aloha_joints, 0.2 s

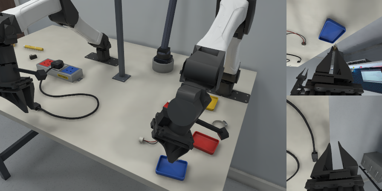R joints 3 48 48 70 80 80, 570 -206 82, 22 18 -96, 94 21 25, 24. L joints 2 29 82 49 70 -55, 520 261 63, 31 -35 -88, 85 51 10, 9. Camera 905 382 550, -71 -38 -59, -48 88 0
[0.032, 0.510, 1.432, 0.847, 1.223, -0.964, 0.12, 0.044, 0.843, 0.841, 1.227, 1.403, 1.399, 0.31]

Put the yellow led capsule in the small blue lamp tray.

[0.034, 0.509, 1.458, 0.825, 1.223, -0.964, 0.05, 0.044, 0.843, 0.841, 1.227, 1.403, 1.399, 0.31]
